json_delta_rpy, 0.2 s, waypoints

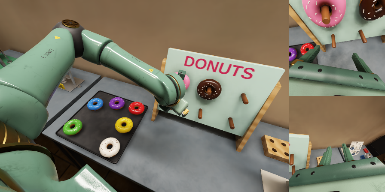R 569 -183 483, 83 -44 -35, -11 -73 67, 34. L 497 165 200, 54 6 -84, -16 -97 -17, 104. Base. Head 35 44. Camera 122 47 613, 59 41 -69, 57 -82 0

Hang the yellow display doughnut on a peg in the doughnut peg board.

{"right": {"position": {"x": 0.0, "y": -0.1, "z": 0.1}}, "left": {"position": {"x": -15.6, "y": 33.9, "z": -16.2}, "rotation": {"roll": 1.9, "pitch": 8.2, "yaw": -4.9}}, "head": {"pan": -0.2, "tilt": 0.0}}
